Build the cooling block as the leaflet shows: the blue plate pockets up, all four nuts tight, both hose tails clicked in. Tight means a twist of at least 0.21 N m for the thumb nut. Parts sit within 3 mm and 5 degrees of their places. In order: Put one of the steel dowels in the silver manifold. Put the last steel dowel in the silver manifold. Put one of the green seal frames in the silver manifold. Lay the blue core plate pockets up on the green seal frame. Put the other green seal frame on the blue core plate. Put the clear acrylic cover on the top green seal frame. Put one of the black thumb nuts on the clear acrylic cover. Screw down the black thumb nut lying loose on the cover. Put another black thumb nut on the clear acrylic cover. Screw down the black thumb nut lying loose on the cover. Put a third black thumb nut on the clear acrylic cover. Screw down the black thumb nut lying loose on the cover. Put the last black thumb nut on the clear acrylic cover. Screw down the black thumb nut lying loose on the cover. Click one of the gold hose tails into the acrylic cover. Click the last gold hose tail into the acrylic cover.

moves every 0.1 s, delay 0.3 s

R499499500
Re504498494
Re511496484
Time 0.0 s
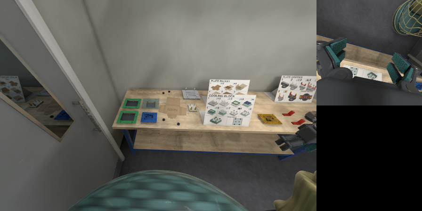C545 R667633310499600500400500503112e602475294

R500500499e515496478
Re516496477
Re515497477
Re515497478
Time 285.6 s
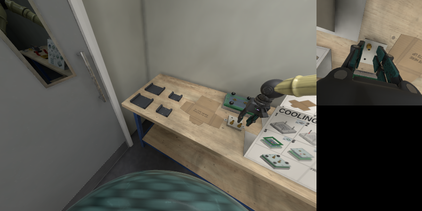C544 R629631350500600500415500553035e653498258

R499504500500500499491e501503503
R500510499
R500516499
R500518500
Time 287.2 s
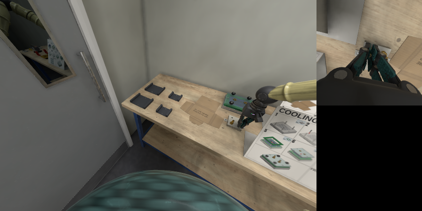C545 R629639350500600500415500553005e653501264

R502476506e500495490
R505468514e498494491
R508463523e497496496
R513463530e497498502
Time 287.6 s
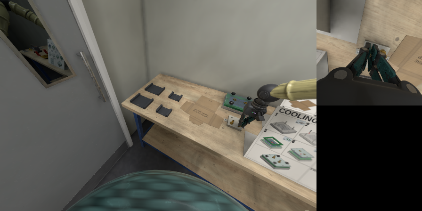C544 R629636350500600500415500553005e654501262

R520472535e499503511
R526482539e502509519
R530491541e503513525
R532498541e502515528
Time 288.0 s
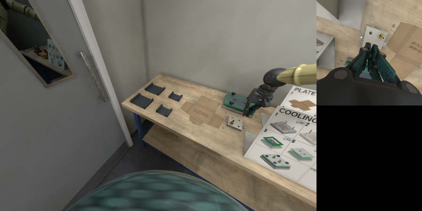C544 R634620361500600500415500553004e653499260

R533500541e501517529
R533500540e500517530
R531500539e498516530
R528502534e498516528
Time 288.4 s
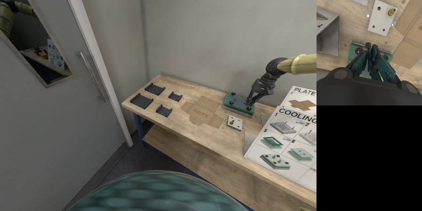C545 R647617379500600499415500553004e653504270

R519510524
R510517512
R504517504
R500511501
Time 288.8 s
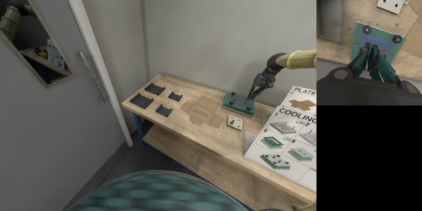C545 R660618394500600499415500553004e653511283

R498505499
R499501499
hold
hold
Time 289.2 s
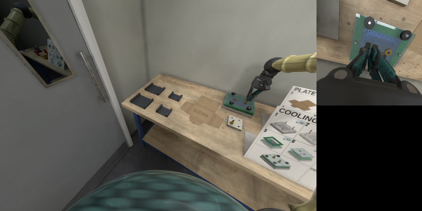C545 R662624396500600500415500553004e653515288

R499500500
hold
hold
hold
hold
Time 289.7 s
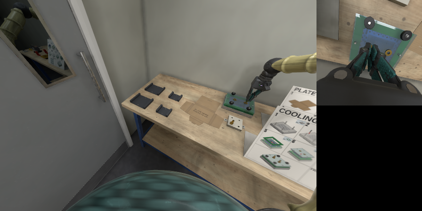C545 R662625396500600500415500553004e653515288

R499501499
R499503499
R499504499
R500504500
R500504500
R499504500
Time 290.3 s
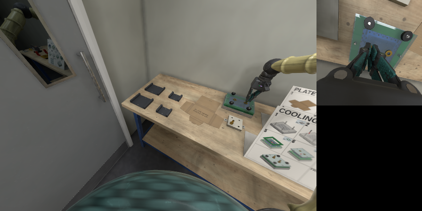C545 R662626396500600500415500553004e653515288

R499499500
hold
hold
hold
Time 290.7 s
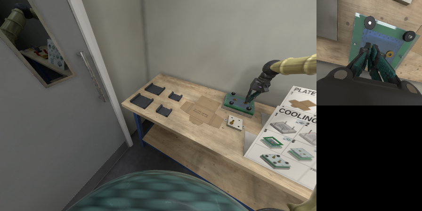C544 R662627396500600500415500553004e653516289

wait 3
R499500500
R500501501
R499501501
R498501501
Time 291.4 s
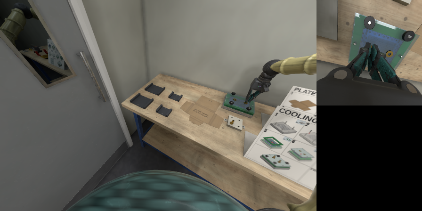C545 R662627396500600500415500553004e653516289

R497501500
hold
R497501499
R497501498
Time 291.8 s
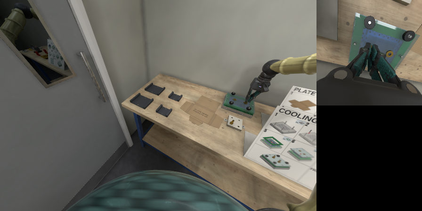C544 R662627397501600499415501553004e653516289

R498501497
R499501498
R500501498
R500501499
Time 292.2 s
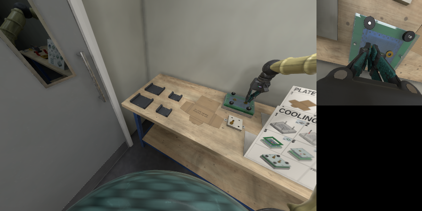C545 R661627396501600500415501553004e652515289

R501501500
R500501501
R500501502
R499501502
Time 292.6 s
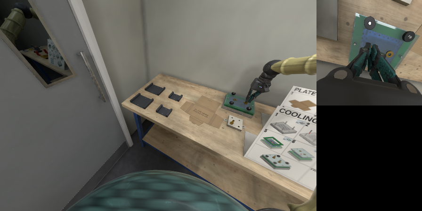C545 R662627396500600500415500553004e653515288

R499500500
R498500499
hold
hold
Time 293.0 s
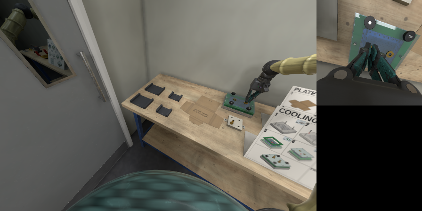C544 R662628396500600499415500553004e653516289

R499502500
R499505500
R499508500
R499509500
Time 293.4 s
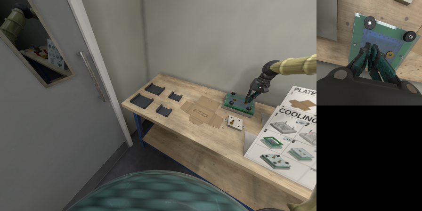C545 R662628396500600500415500553004e653515289

R499511500
R499513500
R499514500500500501500
hold
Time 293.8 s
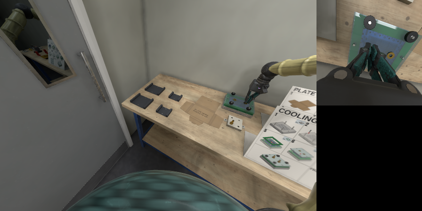C544 R662629397501600500415501553004e653516290

hold
R499509499
R499504499e504504497
R499501500e503503497
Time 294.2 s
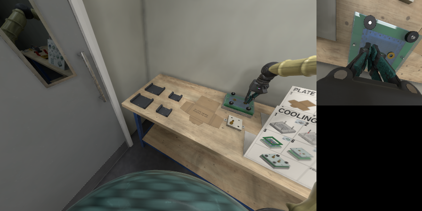C544 R662630397501600500415500553004e653516291

R499498500
hold
hold
R499499500
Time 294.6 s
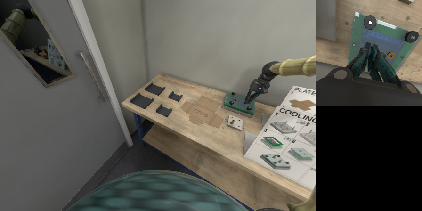C544 R662629396500600500415500553004e653517289

R499501500
R499504500
R499508500
R499511500
R499514500
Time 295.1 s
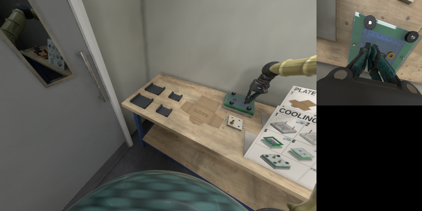C544 R662629396500600500415500553004e653517289

R499516500
R499518499
hold
hold
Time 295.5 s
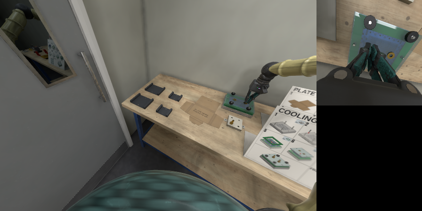C544 R662630397500600500415500553004e653517291

R500513499
R499507499
R499503500
R499499500
R499498500
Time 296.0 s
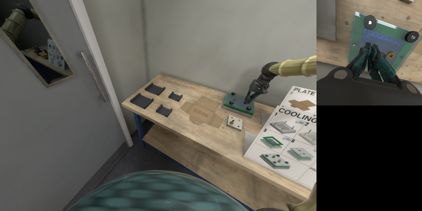C544 R662629397501600501415500553004e653517290

hold
hold
R499500500
R499502500
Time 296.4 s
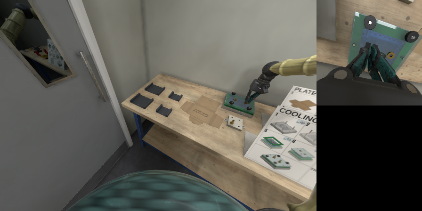C545 R662629396500600500415500553004e653516289

R499505500
R499508500
R499511500e504507501
R499514500
R500516499
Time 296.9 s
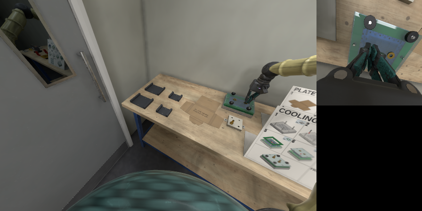C544 R662629397500600500415500553004e653516290

R500518499
hold
hold
R499513499
